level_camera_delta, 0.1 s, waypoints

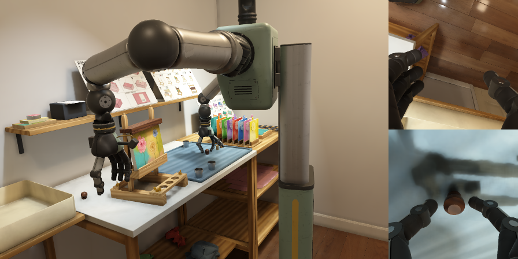R 46 525 1812, 0 100 -1, 90 0 43, 40, tips 0 -30 145, 23 103 129, 0 28 147, -23 102 129. L -257 324 840, 0 100 0, -33 0 -94, 79, tips 0 49 145, 23 -47 147, 0 -47 147, -23 -47 147. Base. Camera 560, -1 21 98, 100 6 0

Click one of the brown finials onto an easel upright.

R500499501500502500498t500500500i500501500m500498500r500500500 L500500499500501500501t500500500i500500500m500500500r500500500 B500499500
